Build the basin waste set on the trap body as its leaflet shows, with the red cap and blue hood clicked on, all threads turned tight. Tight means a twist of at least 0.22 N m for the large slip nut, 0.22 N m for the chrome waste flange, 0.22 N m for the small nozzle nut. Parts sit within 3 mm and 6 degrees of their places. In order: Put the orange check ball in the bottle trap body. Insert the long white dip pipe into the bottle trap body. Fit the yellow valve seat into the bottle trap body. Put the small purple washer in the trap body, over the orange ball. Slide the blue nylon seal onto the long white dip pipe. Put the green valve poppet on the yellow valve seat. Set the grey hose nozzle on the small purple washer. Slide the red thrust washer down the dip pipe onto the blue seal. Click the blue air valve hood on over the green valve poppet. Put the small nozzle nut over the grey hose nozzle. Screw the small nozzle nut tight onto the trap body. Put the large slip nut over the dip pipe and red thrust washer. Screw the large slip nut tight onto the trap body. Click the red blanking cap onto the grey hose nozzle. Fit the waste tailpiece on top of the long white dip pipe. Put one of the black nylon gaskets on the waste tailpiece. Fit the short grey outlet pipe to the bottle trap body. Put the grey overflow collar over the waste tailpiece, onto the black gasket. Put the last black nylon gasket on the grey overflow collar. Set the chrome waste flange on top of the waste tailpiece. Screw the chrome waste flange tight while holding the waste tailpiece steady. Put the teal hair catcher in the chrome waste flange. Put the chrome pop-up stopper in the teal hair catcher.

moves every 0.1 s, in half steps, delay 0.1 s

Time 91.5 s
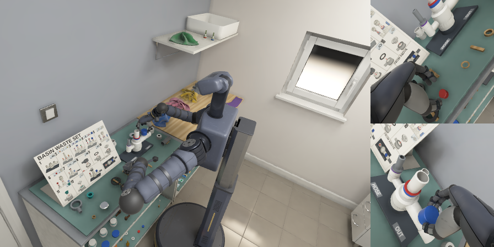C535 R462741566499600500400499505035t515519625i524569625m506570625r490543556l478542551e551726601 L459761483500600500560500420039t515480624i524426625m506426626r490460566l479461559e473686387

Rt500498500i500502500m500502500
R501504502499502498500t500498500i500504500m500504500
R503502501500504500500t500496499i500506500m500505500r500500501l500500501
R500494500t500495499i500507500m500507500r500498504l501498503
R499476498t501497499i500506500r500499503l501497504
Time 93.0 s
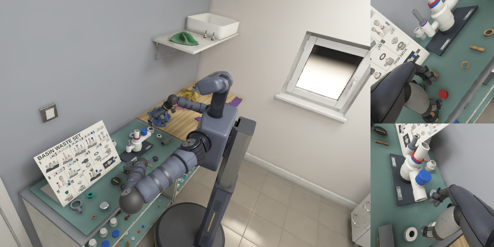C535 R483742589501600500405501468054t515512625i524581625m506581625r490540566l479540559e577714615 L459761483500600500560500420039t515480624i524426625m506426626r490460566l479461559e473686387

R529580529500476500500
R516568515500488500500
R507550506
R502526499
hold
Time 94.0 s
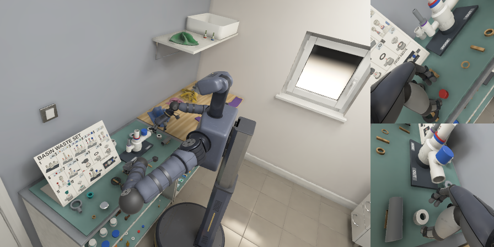C535 R489761594500600500411500454054t515512625i524581625m506581625r490540566l478539560e587714614 L459761483500600500560500420039t515480624i524426625m506426626r490460566l479461559e473686387

R500546500t500505499i499497500m500498500r500500499l501500499
R501538502t500503499i500497500r501500500l501500500
R500528500t500505500m500498500r500501500
R500518500t500502500i500497500m500498500r500500501
Rt500510500i500489500m500490500
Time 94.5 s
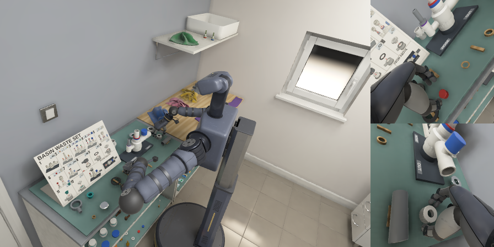C535 R488771594501600500411500454046t515517624i524578625m506578625r490540566l479539560e587718611 L459761483500600500560500420039t515480624i524426625m506426626r490460566l479461559e473686387

R500502500500498500500t500511500i500488500m500489500
Rt500510500i500488500m500489500
R500500500500502500500t500501500i499499500m500501500
Rt501508498i499497499m500499499r500500498l500501498
Rt501515496i499495498m500496498r500500497l500500497
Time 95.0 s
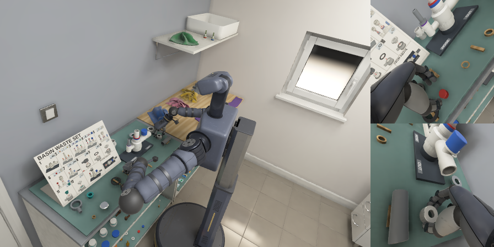C535 R488771594500600500411500454034t515522625i524570626m506571625r490540566l479539559e587718611 L459761483500600500560500420039t515480624i524426625m506426626r490460566l479461559e473686387

Rt502516496i499492498m500494498r500500497
Rt501517496i499489498m500491498r500500497l501500497
R500498500r500500497
R500488500r500500497l501501498
R500478500t501511498i499492498m500494498r500500497l500500498
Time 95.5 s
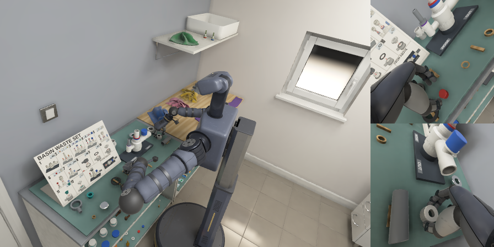C535 R488770594501600500411500454031t515524624i524570626m506570625r490540561l479539555e587717612 L459761483500600500560500420039t515480624i524426625m506426626r490460566l479461559e473686387

R500464500500498500500l500500498
R498452496500494500500r500501497l500500498
R496436491500484500500t501513497m500495498l500501498
R493420479500476500500
R483408464500466500500t502514497r499501499l500501499
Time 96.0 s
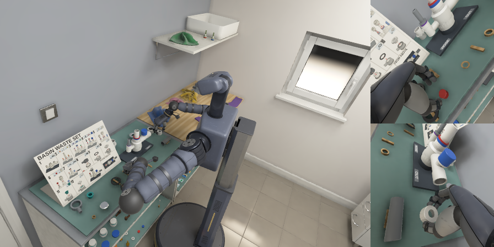C535 R488755592500600500416500445032t515523624i524569626m506570625r490541558l479540552e584713615 L459761483500600500560500420039t515480624i524426625m506426626r490460566l479461559e473686387

R476406447500458500500t502513498l500501499
R466412434499454498500t502515497r500501499
R460422426499450498500t502516496i498491498m499494498r500501499l500501499
R453432420499446498500t502517496m499493498
R449440418500446500500r500501499
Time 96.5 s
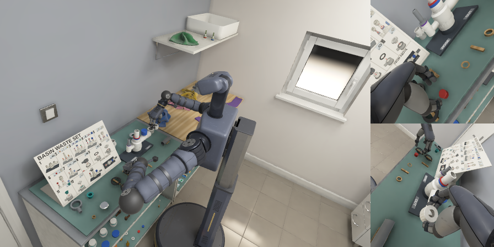C535 R478732574501600500449501414031t516523624i524570626m506570625r490542556l478542551e558712615 L459761483500600500560500420039t515480624i524426625m506426626r490460566l479461559e473686387

R444448416500446500500t501518496i499490498m500493498
R439456416499446498500
R432464414500448500500
R428472414498450501500
R422482417498452501500
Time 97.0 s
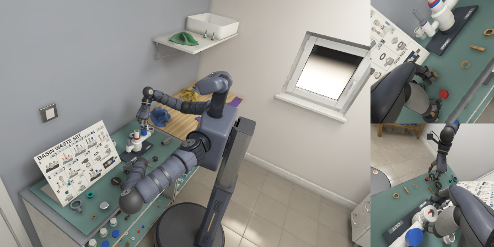C535 R461721551501600500497501400031t516524624i524570626m506570625r490542556l478542551e524706600 L459761483500600500560500420039t515480624i524426625m506426626r490460566l479461559e473686387

R421494419500456500500
R427510432500464500500e418442432
R437524449501472502500e441442448
R459534473499482503500e466460469
R482540489499490503500e488484488
